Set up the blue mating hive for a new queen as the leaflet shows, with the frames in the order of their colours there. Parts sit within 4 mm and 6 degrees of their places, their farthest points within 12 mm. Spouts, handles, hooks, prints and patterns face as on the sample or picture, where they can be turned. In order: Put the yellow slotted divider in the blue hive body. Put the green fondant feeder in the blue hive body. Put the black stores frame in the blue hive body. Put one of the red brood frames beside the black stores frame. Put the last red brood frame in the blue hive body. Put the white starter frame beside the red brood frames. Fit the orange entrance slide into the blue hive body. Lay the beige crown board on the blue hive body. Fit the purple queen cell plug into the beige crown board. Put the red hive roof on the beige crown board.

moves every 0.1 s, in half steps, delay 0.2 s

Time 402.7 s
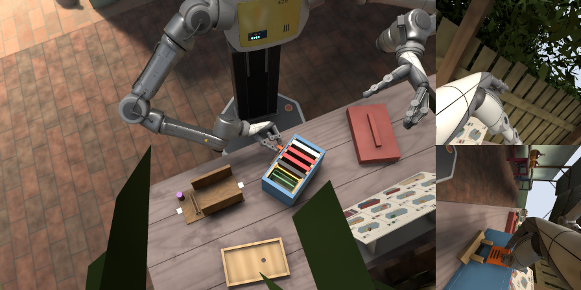C564 R523827403561554442568502573001t517539634i517563636m507549568r489547560e395775425 L583704370426530439440513579104t509510633i525388635m506387635r489387631e664732473

R496512498508500494500e500540542
R496506498508500494500e499532532
hold
hold
hold
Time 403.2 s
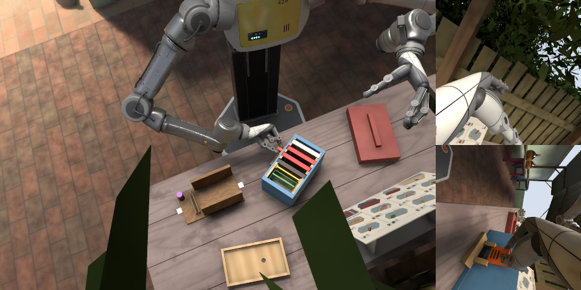C564 R523830403563554444568497574001t517539634i517563636m507549568r489547560e396782431 L583704370426530440440513579104t509510633i525388635m506387635r489387631e664732473

R500500500502500502500
R500502498506500502500
R500504498508500502500
R500508498510500502500
R500510498508500502500
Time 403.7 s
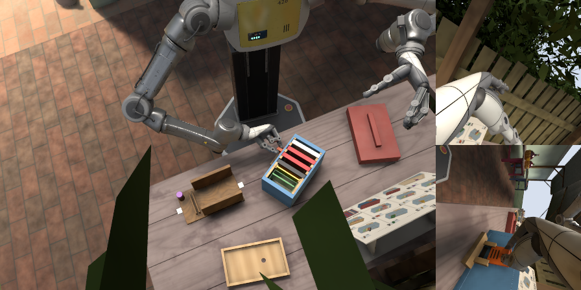C564 R523830403562556445568496573001t517539634i517563636m507549568r489547560e396781430 L583704370426530439440513579104t509510633i525388635m506387635r489387631e664732473

R500516500506500502500
R498520502
R498522502
R498514502
hold
